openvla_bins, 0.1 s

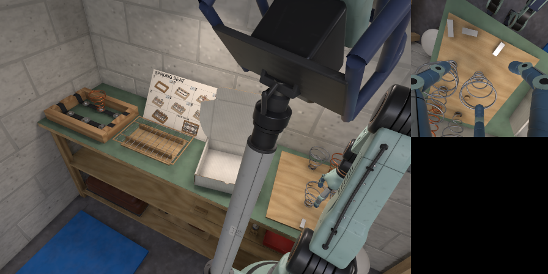R 475 237 947, -7 74 67, -88 -36 30, 105, tips 0 -60 146, 52 30 147, -53 30 147. Base. Camera 1715, 7 -74 -67

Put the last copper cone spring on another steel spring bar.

128 128 128 128 128 128 189 128 128 128 128 128 128 128 128 128 128 125 128
